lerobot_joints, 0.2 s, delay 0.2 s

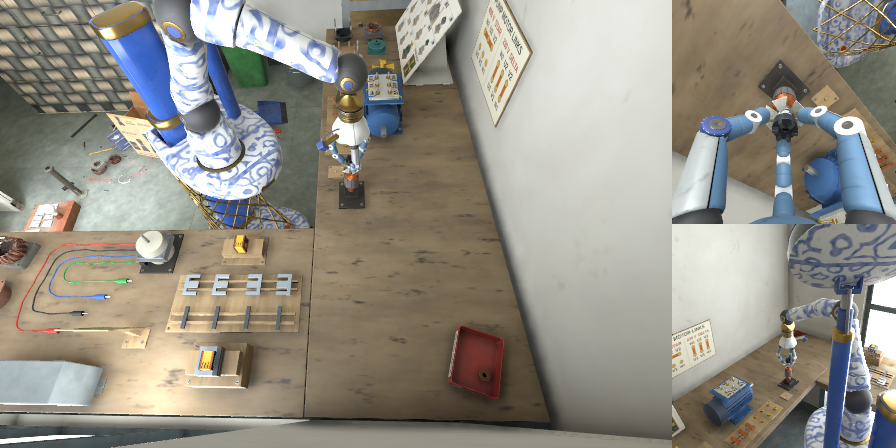R joints 6 22 37 98 -15 65 -109, 473 175 164, 0 0 -100, -81 59 0, 37, tips 0 -27 147, 23 13 146, -23 13 147. Torso joints 513. Base. Camera 860 -264 812, -38 35 -86, 74 67 -5
{"j1.pos": 6.0, "j2.pos": 22.4, "j3.pos": 36.9, "j4.pos": 98.0, "j5.pos": -14.9, "j6.pos": 64.6, "j7.pos": -108.8, "grip.pos": 26, "thumb_x.pos": 0.0, "thumb_y.pos": -26.8, "thumb_z.pos": 147.0, "index_x.pos": 22.7, "index_y.pos": 12.9, "index_z.pos": 146.5, "middle_x.pos": -23.2, "middle_y.pos": 12.5, "middle_z.pos": 146.9, "t1.pos": 512.8, "forward.pos": 0.0, "left.pos": 0.0, "turn_left.pos": 0.0}

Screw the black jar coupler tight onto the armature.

{"j1.pos": 5.7, "j2.pos": 22.3, "j3.pos": 36.6, "j4.pos": 97.8, "j5.pos": -14.7, "j6.pos": 64.8, "j7.pos": -107.3, "grip.pos": 18, "thumb_x.pos": 0.0, "thumb_y.pos": -20.8, "thumb_z.pos": 147.0, "index_x.pos": 18.7, "index_y.pos": 10.9, "index_z.pos": 146.5, "middle_x.pos": -18.2, "middle_y.pos": 10.5, "middle_z.pos": 147.0, "t1.pos": 512.8, "forward.pos": 0.2, "left.pos": 0.0, "turn_left.pos": 0.0}
